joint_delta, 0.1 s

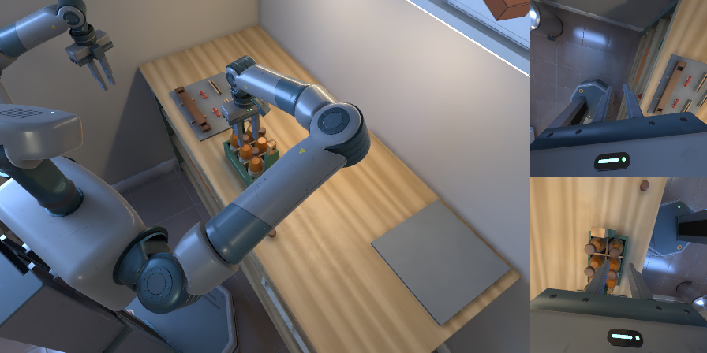R joints 116 22 -108 106 -69 76 11, 548 -52 228, 1 0 -100, -92 38 -1, 42. L joints 100 80 -79 117 -78 108 -51, 444 481 258, 0 0 -100, 100 0 0, 24. Torso joints 728. Base. Camera 23 -493 1034, 45 32 -83, 58 -81 0

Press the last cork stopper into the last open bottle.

R514569483621481478547500 L501499501499500502500500 T499 B500500500
